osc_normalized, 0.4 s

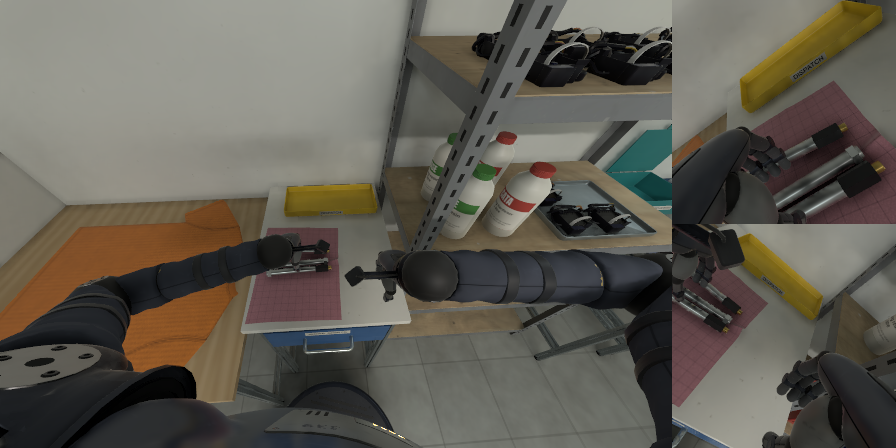R 384 -46 144, -10 -2 -100, 97 23 -10, 42, tips 15 19 124, 21 75 125, 4 75 126, -12 75 122, -28 77 109. L 466 206 48, 1 -5 -100, -95 -32 1, 46, tips 15 -17 125, 21 -77 126, 4 -77 125, -13 -77 122, -27 -80 109. Base. Camera 127 16 632, 65 13 -75, 20 -98 0

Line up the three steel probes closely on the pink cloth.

[0.000, 0.000, 0.000, 0.000, 0.000, 0.000, 0.14, 0.000, 0.000, 0.000, 0.000, 0.000, 0.000, 0.000, 0.000, 0.000, 0.000, 0.000, 0.000, 0.000, 0.000, 0.000, 0.244, 0.065, -0.006, 0.069, -0.236, -0.126, 0.23, 0.001, -0.010, -0.006, 0.000, 0.014, -0.003, 0.000, 0.000, 0.000, 0.000, 0.007, 0.000, 0.000, 0.010, 0.000, 0.000, 0.000, 0.000]
